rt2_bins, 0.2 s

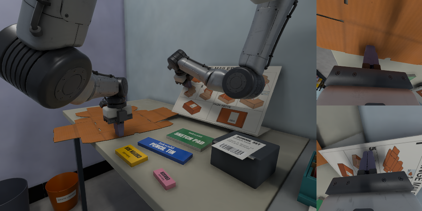R 442 -355 167, 12 -68 -73, -7 -74 67, 0. L 439 73 15, 0 -4 -100, -11 -99 4, 0. Base. Camera -85 368 260, 70 -67 -23, -69 -72 1

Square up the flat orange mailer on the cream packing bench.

0 128 128 128 128 128 128 241 128 131 127 128 128 128 241 128 128 128
